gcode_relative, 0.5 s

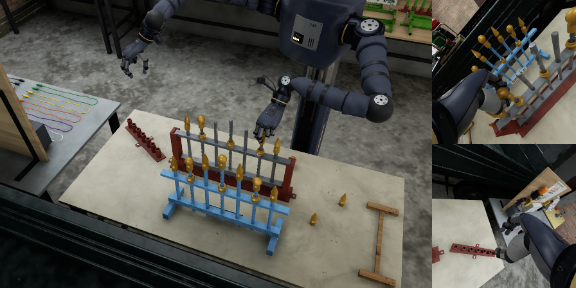R 662 -421 422, 0 0 -100, 90 -43 0, 40, tips 15 19 124, 24 74 125, 6 74 125, -10 41 66, -22 40 59. L 512 104 297, 6 1 -100, -100 -7 -6, 13, tips 15 -34 124, 24 -62 125, 5 -62 125, -10 -43 56, -22 -42 51. Base. Camera 1344 648 1252, -51 -48 -71, -68 74 -1

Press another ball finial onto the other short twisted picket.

T1 G91 G1 X0.0 Y0.0 Z0.0 A0.0 B0.0 C0.0 S40.1
T2 G91 G1 X0.1 Y-0.3 Z3.0 A0.0 B0.0 C0.0 S0.0
T2 M100 (thumb) -0.1 2.5 1.8
T2 M100 (index) 0.0 -1.0 0.1
T2 M100 (middle) 0.1 -1.9 1.4
